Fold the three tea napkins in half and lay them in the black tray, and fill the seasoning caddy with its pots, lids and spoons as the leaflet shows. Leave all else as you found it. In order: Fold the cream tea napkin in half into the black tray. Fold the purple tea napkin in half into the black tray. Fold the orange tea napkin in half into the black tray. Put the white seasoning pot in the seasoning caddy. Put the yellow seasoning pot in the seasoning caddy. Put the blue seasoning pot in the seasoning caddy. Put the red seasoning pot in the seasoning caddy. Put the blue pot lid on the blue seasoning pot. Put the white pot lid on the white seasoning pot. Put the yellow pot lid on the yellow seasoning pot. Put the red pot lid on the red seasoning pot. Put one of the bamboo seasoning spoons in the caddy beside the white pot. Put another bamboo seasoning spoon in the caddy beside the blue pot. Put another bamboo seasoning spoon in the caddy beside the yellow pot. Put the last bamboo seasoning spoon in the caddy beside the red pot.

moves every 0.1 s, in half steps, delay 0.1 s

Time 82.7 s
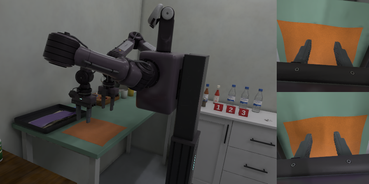C515 R465601528499600500591501458045e496502589 L443601480499600500409499542047e444513410

hold
hold
hold
hold
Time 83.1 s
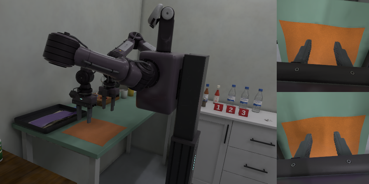C515 R465601528499600500591501458045e496502589 L443601480500600500409500542047e444513410

R502510502 L502510502
R504522501 L502522502
R504534501500502500500 L500534502
R504542501 L500542500500502500500
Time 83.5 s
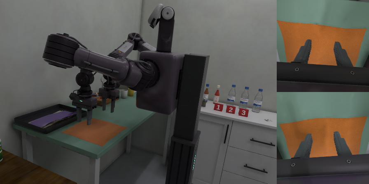C515 R466605528499600500591501457045e495504589 L443605480500600500409500542047e443514410

R504548501 L502548500e488514514
R506548499500502500500 L500548500e488512514
R506542501 L500542502500502500500
R504536501 L502534502
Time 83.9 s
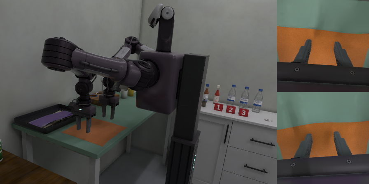C515 R466615528500600500590500456045e492510588 L443615480500600500410500543047e441517413

R504526501 L502526500
R504518501 L502518500
L502508500
R502502500
